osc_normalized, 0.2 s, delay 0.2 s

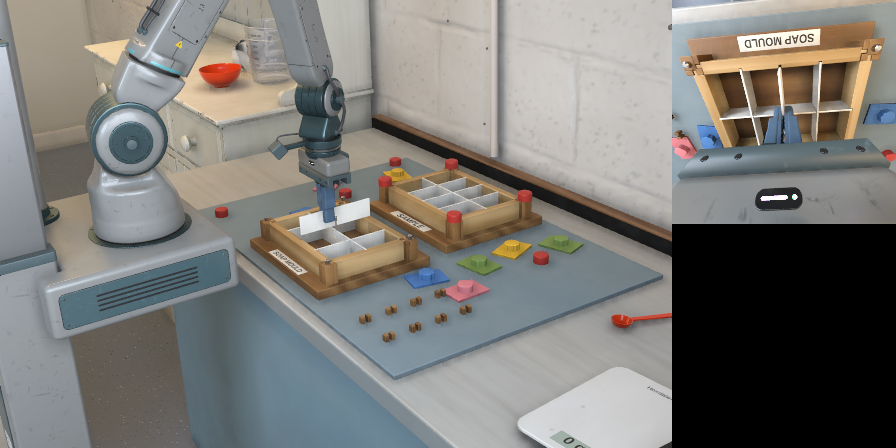R 415 12 97, 1 0 -100, 1 100 0, 2. Base. Camera -344 -1343 742, 46 80 -39, 85 -52 -5

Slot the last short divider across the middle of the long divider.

[0.000, 0.002, -0.020, 0.000, 0.000, 0.000, 1.00, 0.000, 0.000, 0.000]
